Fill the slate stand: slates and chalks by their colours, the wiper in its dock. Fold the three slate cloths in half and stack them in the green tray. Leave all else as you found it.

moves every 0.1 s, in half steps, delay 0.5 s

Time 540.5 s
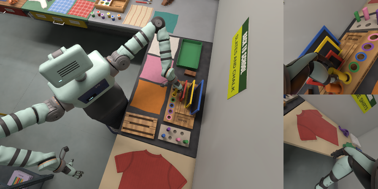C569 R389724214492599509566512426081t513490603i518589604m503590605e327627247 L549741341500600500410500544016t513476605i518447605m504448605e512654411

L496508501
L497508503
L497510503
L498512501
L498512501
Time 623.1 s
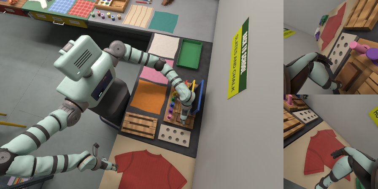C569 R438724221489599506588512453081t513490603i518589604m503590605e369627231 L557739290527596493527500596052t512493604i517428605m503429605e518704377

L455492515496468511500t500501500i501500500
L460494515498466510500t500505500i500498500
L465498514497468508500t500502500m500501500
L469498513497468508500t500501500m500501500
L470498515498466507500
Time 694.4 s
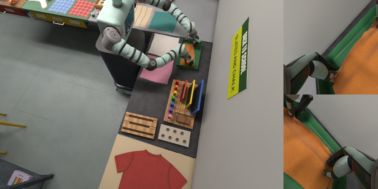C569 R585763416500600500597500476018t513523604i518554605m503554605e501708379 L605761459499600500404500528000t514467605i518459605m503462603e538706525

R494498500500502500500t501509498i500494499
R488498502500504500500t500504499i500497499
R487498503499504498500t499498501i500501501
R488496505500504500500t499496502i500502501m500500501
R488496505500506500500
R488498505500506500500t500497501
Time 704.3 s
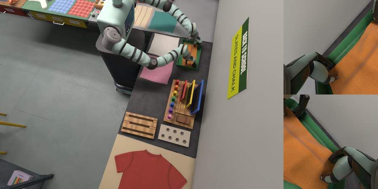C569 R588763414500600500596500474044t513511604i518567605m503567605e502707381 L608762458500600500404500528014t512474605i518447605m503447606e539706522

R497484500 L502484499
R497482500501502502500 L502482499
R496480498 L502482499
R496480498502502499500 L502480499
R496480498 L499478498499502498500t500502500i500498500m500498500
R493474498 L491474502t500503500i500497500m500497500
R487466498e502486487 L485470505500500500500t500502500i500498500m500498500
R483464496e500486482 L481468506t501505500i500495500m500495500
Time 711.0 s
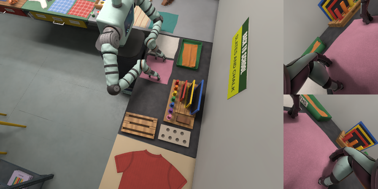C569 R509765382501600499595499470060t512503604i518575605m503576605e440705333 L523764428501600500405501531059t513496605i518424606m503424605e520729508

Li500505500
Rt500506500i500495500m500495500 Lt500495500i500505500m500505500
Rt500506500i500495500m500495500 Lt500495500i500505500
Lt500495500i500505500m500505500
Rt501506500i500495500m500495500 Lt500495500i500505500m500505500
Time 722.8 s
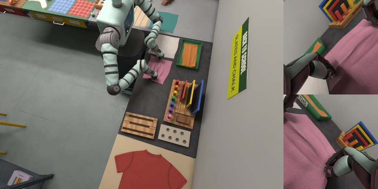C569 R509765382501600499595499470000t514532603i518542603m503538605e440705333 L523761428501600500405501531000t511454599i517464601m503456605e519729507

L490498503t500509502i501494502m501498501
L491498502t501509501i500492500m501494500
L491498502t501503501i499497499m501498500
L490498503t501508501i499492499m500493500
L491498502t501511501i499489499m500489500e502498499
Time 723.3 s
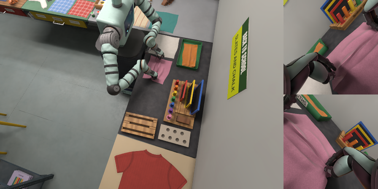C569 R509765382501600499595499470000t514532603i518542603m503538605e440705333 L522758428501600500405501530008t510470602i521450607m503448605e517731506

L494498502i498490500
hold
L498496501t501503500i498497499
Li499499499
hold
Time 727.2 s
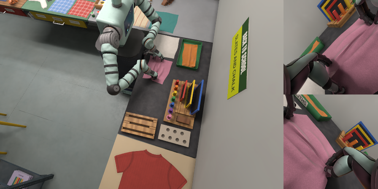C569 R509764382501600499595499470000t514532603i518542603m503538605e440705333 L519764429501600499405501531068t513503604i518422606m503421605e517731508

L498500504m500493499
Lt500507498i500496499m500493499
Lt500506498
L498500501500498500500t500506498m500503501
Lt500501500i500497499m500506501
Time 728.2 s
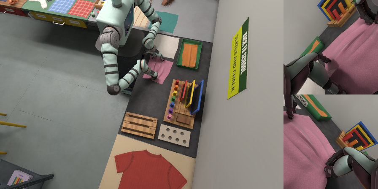C569 R509764382501600499595499470000t514532603i518542603m503538605e440705333 L519764429501600499405501530080t513512603i518415605m503407604e517731508

L500500503501500504500t500490502i500508502m500505501
L501500502501500504500t500489503i500510503m500506501
L504500499t500493502i500507501
L506500498t500499501e513490497
L507502499t500502500i500501500e513490497
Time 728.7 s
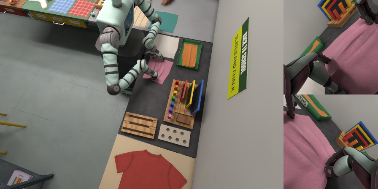C569 R509765382501600499595499470000t514532603i518542603m503538605e440705333 L519764429500600500405500530080t513509604i518411604m504410605e517731508

L509502498t500503499i500498499m500501500
L509502498t500504499
L510502499t500507498i501488497m500495500
L512502498i501484496m500493500
L512502498t500505499i501482495m500494500
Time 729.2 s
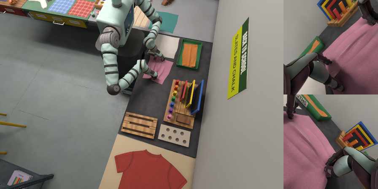C569 R509765382501600499595499470000t514532603i518542603m503538605e440705333 L521764428499600500405499530068t513500606i517422607m504416605e519730507

L510502499i501487496m500493500
Li500498500
Li500503501m500490499
Li500505502
Lm500489499
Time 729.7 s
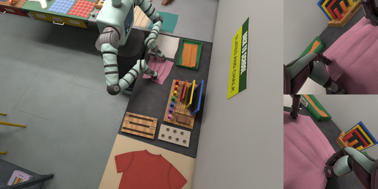C569 R509765382501600499595499470000t514532603i518542603m503538605e440705333 L523764427499600500405499530080t513508604i518412605m503417605e520729507

Lm500490499
Lm500490499
hold
hold
hold
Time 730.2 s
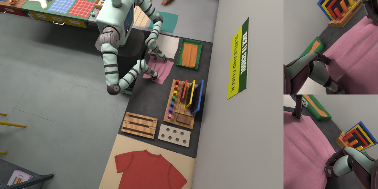C569 R509765382501600499595499470000t514532603i518542603m503538605e440705333 L524764427499600500405499530080t513509604i518412605m503414605e520729507

Lm500496499
Lm500497499
Lm500498499
Lm500499500
L498498501m500501500
L497492503t500498500m500499500
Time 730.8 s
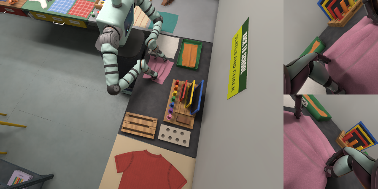C569 R509764382501600499595499470000t514532603i518542603m503538605e440705333 L524764427499600500405499530080t513509604i518413605m503408604e520729507

L497488503500502500500t500496501i500501500m500502500
L498488501t500498501m500502501
L503490500500502497500t500498500i500503500m500507500
L506492500500504497500t500498500i500503500m500506500
L508496501500506500500t500496500i500505500m500505500
L510496499500506500500t500497500m500506500
L512496498499504498500i500504500m500506500
L510498499499504498500t500498499i500503500m500506500
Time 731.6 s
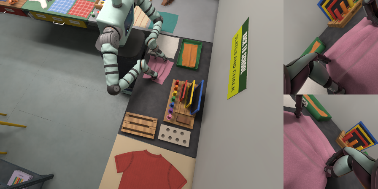C569 R509764382501600499595499470000t514532603i518542603m503538605e440705333 L524762427499600500405499531080t513507604i518414605m503410605e520728506

L507498499500504500500t499499499i500503500m500504500
L504500499500504500500t499496499
L503502500t500495500i500504500m500502500
L501504502t500489501i500508500m500504500
L500504503t500499500i500500501m500500501
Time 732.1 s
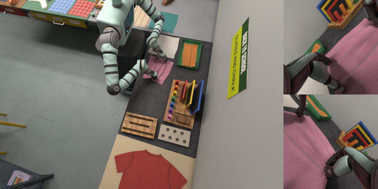C569 R509765382501600499595499470000t514532603i518542603m503538605e440705333 L527762426500600500406500535069t513502605i518420605m504420605e523726507

L500504503i500498500
L500504503i500496500m500498500
L498504501
L497502503t500501500
hold
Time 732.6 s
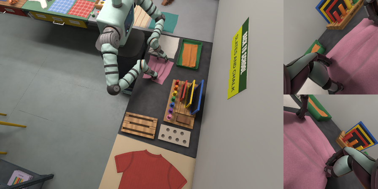C569 R509765382501600499595499470000t514532603i518542603m503538605e440705333 L528763426500600500407500537056t513495605i518427605m504425605e524725507

hold
Lt500498500m500501501
Lt500493500i500506500m500507501
Lt500487500i500511500m500512501
Lt500488500i500511500m500512500
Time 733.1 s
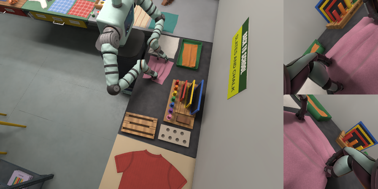C569 R509765382501600499595499470000t514532603i518542603m503538605e440705333 L528764426500600500407500537062t512498604i518423605m504423605e524725508

Li500504500m500504500
L497502503t502478495i500513498m500510498
Lt503466488i499522494m500516497
Lt504465485i499525492m500519496
Lt502479491i500517495m500515498
Lt498527508i501486504m500497503
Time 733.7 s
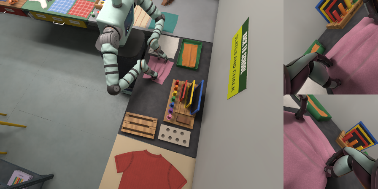C569 R509765382501600499595499470000t514532603i518542603m503538605e440705333 L528764426501600500407501537042t513486604i518434605m503427606e524725508

Lt498532508i501483504m500493503
Lt498536506i500481503m500492502
Lt499514501i500485501m500494501
Lt500506500i500490501
L500498503
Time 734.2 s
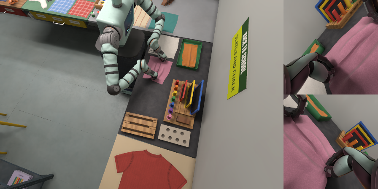C569 R509765382501600499595499470000t514532603i518542603m503538605e440705333 L528765426500600500407500537001t514461599i518449603m503445603e524725508

L501498502t500497500
Lt500495500i500496500m500500501
Li500497499m500501500
Lt500496500i500498499
Li500500499
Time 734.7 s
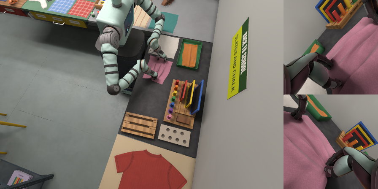C569 R509765382501600499595499470000t514532603i518543603m503538605e440705333 L528764426500600500407500537042t512490605i518433606m503437605e524725508

Li500504500
Lt500502500i500503500m500497500
L497496503t500503499
L497494503499500498500t500504499i500499500m500495500
L497494503i500499500
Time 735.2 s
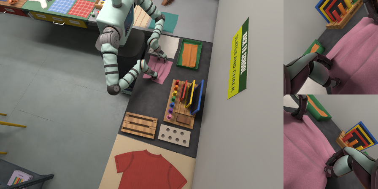C569 R509765382501600499595499470000t514532603i518542603m503538605e440705333 L528764426500600500407500537038t513485605i518431605m503437605e524725508

L495494504t500503500i500497500m500496500
L495496504m500498500
L495498504t500504500i500496500m500497500
L495498504
L495498504t500504500i500497500m500497500
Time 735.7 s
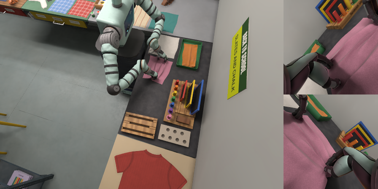C569 R509765382501600499595499470000t514532603i518542603m503538605e440705333 L528764426501600500407501537043t512488604i518433605m503433605e524726508

L495498504t500504500i500497500m500497500
L495498504m500497500
hold
hold
hold
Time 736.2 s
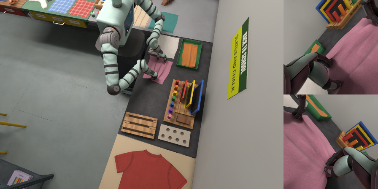C569 R509765382501600499595499470000t514532603i518542603m503538605e440705333 L527763427501600500407501537051t512492604i518429605m503429605e523726508

L498498501
L498500501
L500502503
L500502503
L501502502
L501504502
L498504501498498501500
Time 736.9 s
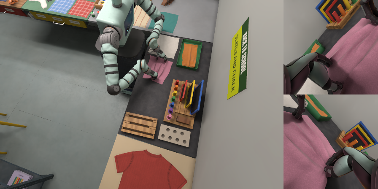C569 R509765382501600499595499470000t514532603i518542603m503538605e440705333 L526764427501600500407501537056t512495604i518427605m503426605e523726508

Lt501499501i500499500m500499501
L500504503500500500500
hold
Lt501497500i500503500m500502501
Lt501491500i500509500m500508500
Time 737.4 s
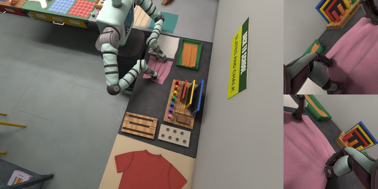C569 R509764382501600499595499470000t514532603i518542603m503538605e440705333 L526764427501600499407501537056t512496604i518427605m503427605e523727508

Lt501489500i500512500m500512500
Lt501493500i500512500m500509500
Li500503500m500502500
Lt502477496i500512497m500508498
Lt503462490i499520493m500514497
Lt504458486i499523491m500516496
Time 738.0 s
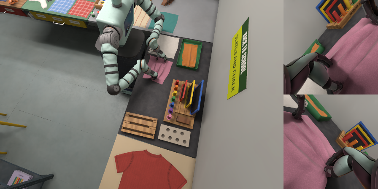C569 R509765382501600499595499470000t514532603i518542603m503538605e440705333 L526764427501600499407501537050t512494605i518434605m504429605e523726508

Lt504465486i499518493m500515497
L498500501t503481491i500514495m500513498
Lt502484493i501513496m500508499
Lt502487495i502512497m500505499
Lt501493498i501509498m500504500
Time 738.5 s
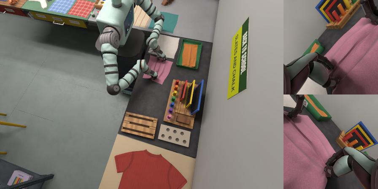C569 R509765382501600499595499470000t514532603i518542603m503538605e440705333 L526765427501600500407501537006t514466600i517454601m504441603e523727508

Lt500497500i499506499m500503501
Lt499499501i499505500
Lt500496500i500506499
Lt500495499i500507498m501504499
Lt500494498
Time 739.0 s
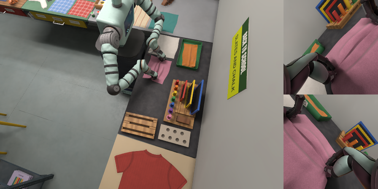C569 R509764382501600499595499470000t514532603i518542603m503538605e440705333 L526764427501600499407501537002t514466601i517454603m503449603e523727508

Li500507498
Lm500504499
hold
R498496501 Li499507497
R500494503 L497500503i499508497
R501492502 L498496504t500493498
R501488502 L500492503m500502500
R498486501502500499500 L500490503
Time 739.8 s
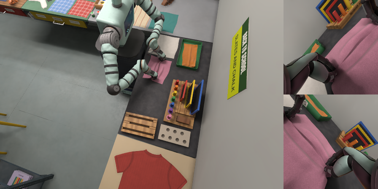C569 R509765382501600499595499470000t514532603i518542603m503538605e440705333 L527764427501600499407501537001t514467602i518455605m504451604e523727508

R500484500 L498486501501500502500
R503482500501500502500 L498482501501498502500i499509497m500502499
R504480502 L501478502t500492497
R504480502 L501478502498498501500m500502499e505494496
R503480500 L501478502m500502499
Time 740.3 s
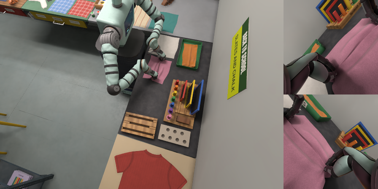C569 R509763382501600500595499470000t514532603i518542603m503538605e440704332 L527763427501600500407501537000t514467603i518455605m504453604e523727508

R503482500 L501480502500498500500
R501488502 L500486503
hold
hold
L498498501
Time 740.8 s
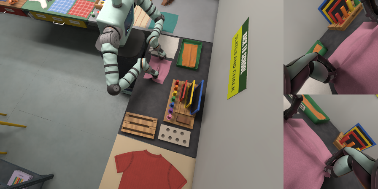C569 R510758381500600500595500470000t514532603i518542603m503538605e441701331 L527758427499600500406500535000t514467603i517455605m503454604e523726507

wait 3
R503488500 L501488502500498500500
R509478498 L504478502
R512470498 L506472500500496500500
R514468498498498501500 L507468499
R514468498 L510464499500496500500
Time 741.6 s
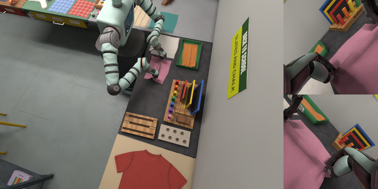C569 R511757381500600500595500470000t514532603i518542603m503538605e441701331 L527757427500600500406500535000t514467603i517455605m503454604e523726507

R516464497 L512464498e507492486
R519462497 L513464497499498498500e510490487
R521462497 L516460497500496497500e505490485
R520462496500498500500 L519460497e507488484
R520460496 L519460497500498500500e518478487
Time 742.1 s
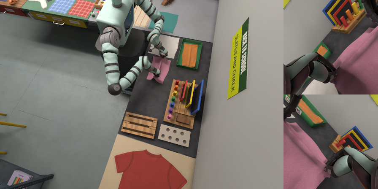C569 R514750380500600500596500470000t514532603i518542603m503538605e444697330 L530750426499600500405499532000t514467603i517455605m503454604e522726504

R523460499 L520458502500498500500e530468493
R528460505 L525460510e528470502
R532468522 L530470529500498500500e519482523
R535476544500498500500 L534480550
R535486560 L535490562
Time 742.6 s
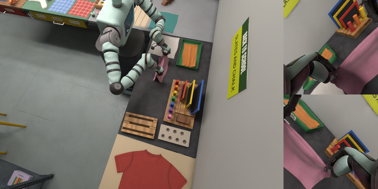C569 R520740378500600500596500471000t514532603i518542603m503538605e449691328 L534740425500600500404500529000t514467603i517455605m503454604e525723500

R536492567 L534494568
R536496570 L534498568
R533498569 L534498568
R533496569 L531498568
R534496571 L533496566
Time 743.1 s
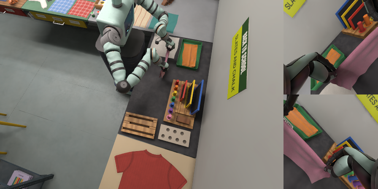C569 R529733386499600500596501472000t514532603i518542603m503538605e463693333 L543733434500600500404500528000t514467603i517455605m503454604e531718509

R533498569 L533496566
R534498568 L533498566
R534496568 L533498566
R534496565 L533498564
R536498551 L536498548
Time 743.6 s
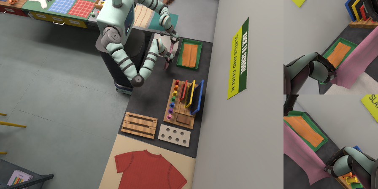C569 R540733405499600500596501472000t514532603i518542603m503538605e483699346 L553733452500600500404500528000t514467603i517455605m503454604e531716529

R536500533 L539500530
R530500511 L532500510
R523500496 L521500497
R510498494
L500496497
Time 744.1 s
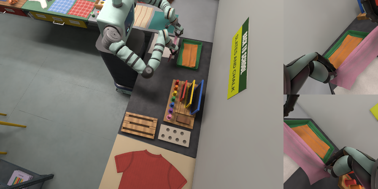C569 R550734423499600499596501472000t514532603i518542603m503538605e496700362 L563733469500600500404500528000t514467603i517455605m503454604e527712546

hold
hold
R499498498
hold
L497498497
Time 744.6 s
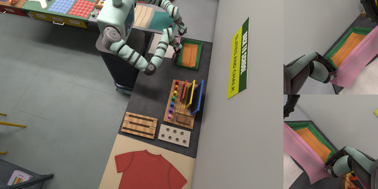C569 R556734424499600500596501472000t514532603i518542603m503538605e498700365 L569734470500600500404500528000t514467603i517455605m503454604e527712546

L496496495
hold
hold
hold
hold
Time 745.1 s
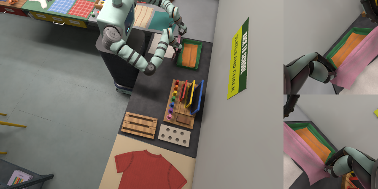C569 R556734424500600500596500472000t514532603i518542603m503538605e498700365 L569734470500600500404500528000t514467603i517455605m503454604e527712546

hold
hold
hold
R506500498 L507500496
R516502494 L516504494
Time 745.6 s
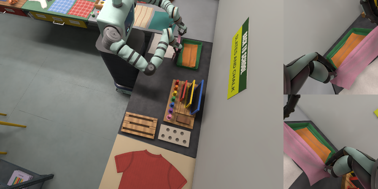C569 R556734424500600500596500472000t514532603i518542603m503538605e498700365 L569734470500600500404500528000t514467603i517455605m503454604e527712545

R523504491 L522506492
R526506491 L526506491499500498500
R526506491 L528506489
R526506491 L528506489
R526508491 L529508491
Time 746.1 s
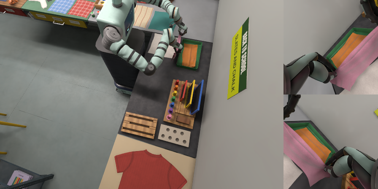C569 R558735423499600500596501472000t514532603i518542603m503538605e498700365 L571735469500600500404500528000t514467603i517455605m503454604e528712545

R526508491500502497500 L528510492
R526510491 L526510491
R526512491 L526510491
R526512491 L525512492
R523512491 L525514492
